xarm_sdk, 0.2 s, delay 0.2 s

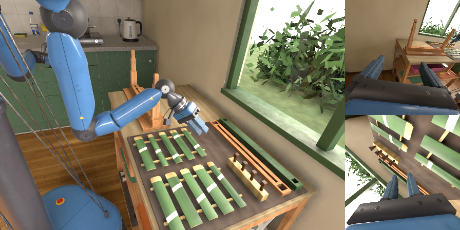R 327 -577 135, 17 -71 -68, 20 70 -68, 26. L 527 418 168, 54 -83 -14, -84 -55 0, 94. Base. Camera -319 -737 589, 78 35 -52, 45 -89 7
right.set_servo_cartesian([326.7, -576.7, 134.9, -135.0, 15.0, 178.6])
right.set_gripper_position(237)
left.set_servo_cartesian([527.3, 418.3, 168.4, 179.4, -81.8, -56.3])
left.set_gripper_position(850)
base.move(0.0, 0.0, 0.0)

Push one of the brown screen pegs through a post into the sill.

right.set_servo_cartesian([329.0, -639.7, 132.8, -145.6, 28.0, 170.4])
left.set_servo_cartesian([527.3, 418.4, 168.4, 179.4, -81.8, -56.4])
base.move(0.0, 0.1, 0.0)
